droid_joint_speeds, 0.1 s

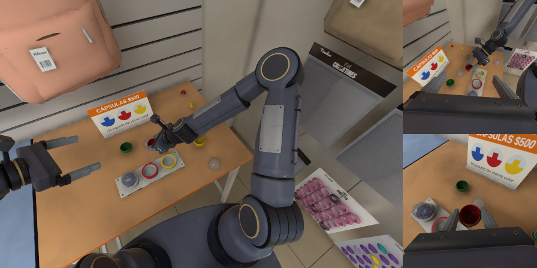R joints 10 49 32 118 39 -16 89, 482 26 95, 45 55 -70, 77 -63 0, 51. L joints 24 -3 -2 124 50 60 57, 382 198 283, 43 -75 -50, -89 -46 -6, 110. Torso joints 535. Base. Camera 40 -24 718, 54 -20 -82, -34 -94 0

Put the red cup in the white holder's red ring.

[-0.08, 0.26, 0.28, 0.39, -0.19, -0.59, 0.18, 0.55, 0.00, 0.00, 0.00, 0.01, 0.00, 0.00, 0.00, 0.00, 0.000, 0.000, 0.000, 0.00]
